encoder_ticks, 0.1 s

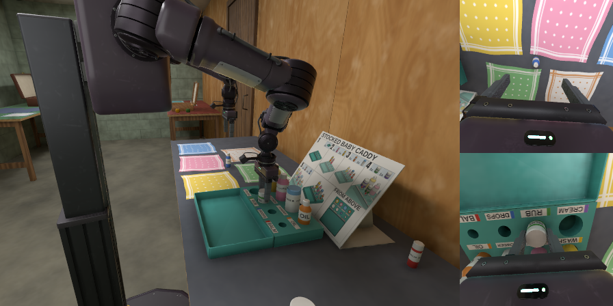R joints 69 16 -104 74 -65 -14 158, 465 -56 71, 0 0 -100, 18 98 0, 41. L joints 96 53 -120 75 -67 10 102, 532 400 202, 0 0 -100, 19 98 0, 110. Torso joints 863. Base. Camera 2 -699 493, 42 85 -32, 90 -44 1
2836,2229,862,2888,1305,1889,3843,41,3141,2651,687,2900,1290,2160,3211,110,863,0,0,2048

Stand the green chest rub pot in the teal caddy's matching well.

2826,2222,858,2871,1317,1887,3833,37,3141,2651,687,2900,1290,2160,3212,110,863,0,0,2048
